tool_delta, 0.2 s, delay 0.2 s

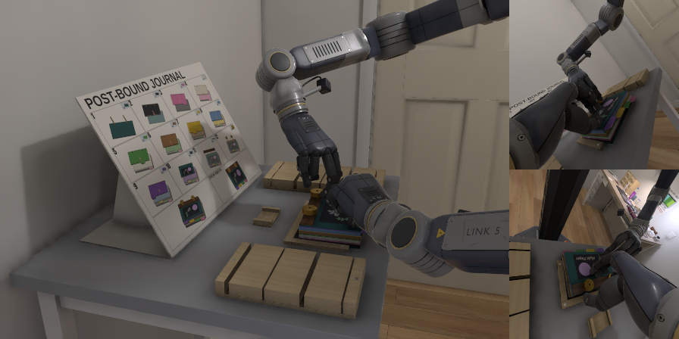R 111 349 860, 0 100 0, 54 0 -84, 42, tips 14 18 124, 24 75 125, 7 76 125, -10 40 66, -22 39 59. L 155 359 753, -18 70 69, 19 72 -67, 11, tips 15 -35 124, 23 -61 125, 6 -60 125, -10 -40 66, -21 -39 60. Base. Camera 414, -1 34 94, 100 3 0

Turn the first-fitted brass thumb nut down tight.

R465530486500500537499t500500500i500500500m500500500r500500500l501500500 L497506506499499500524t496524502i500500501m500500501r500500499l500500501
